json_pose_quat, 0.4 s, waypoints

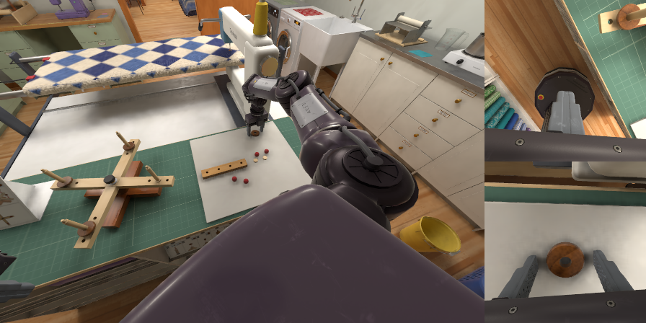R 534 -561 23, 0 0 -100, -31 -95 0, 70. L 384 264 263, 0 0 -100, 50 -86 0, 0. Base. Head -44 54. Camera 109 -52 656, 42 -41 -81, -69 -72 0
{"right": {"position": [0.534, -0.561, 0.023], "rotation": [0.000, 0.988, -0.156, -0.001], "gripper": 0.070}, "left": {"position": [0.384, 0.264, 0.263], "rotation": [0.000, -0.965, -0.261, -0.002], "gripper": 0.000}, "base": [0.000, 0.000, 0.000], "head": [-0.764, 0.943]}

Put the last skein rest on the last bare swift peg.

{"right": {"position": [0.533, -0.561, 0.023], "rotation": [-0.001, 0.988, -0.156, 0.001], "gripper": 0.030}, "left": {"position": [0.385, 0.265, 0.264]}, "head": [-0.758, 0.943]}
